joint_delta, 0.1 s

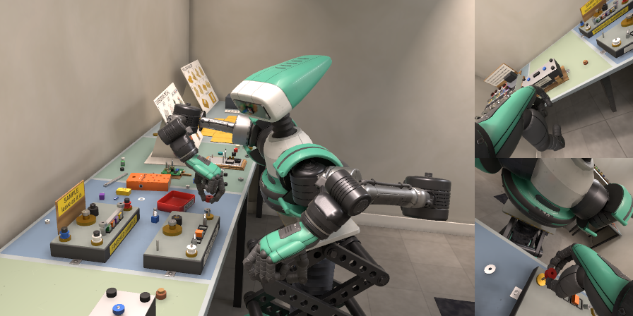R joints 116 20 -84 103 136 -88 -75, 337 48 107, -1 0 -100, -94 33 1, 11, tips 15 33 124, 24 60 125, 6 58 125, -10 43 56, -22 41 51. L joints 96 136 -63 105 125 -75 -36, 283 580 167, 1 0 -100, -99 16 -1, 23, tips 16 -20 107, 17 -73 108, 6 -43 74, -10 -40 66, -22 -39 60. Torso joints 114. Base. Camera 509 1290 663, -19 -93 -33, -98 18 5

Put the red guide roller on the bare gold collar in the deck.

R495494495498489507498489t502513496i499493498m500495498r500500500l501499501 L500500500500500500500499t499500500i500500500m500500500r500500500l500500500 B500500500
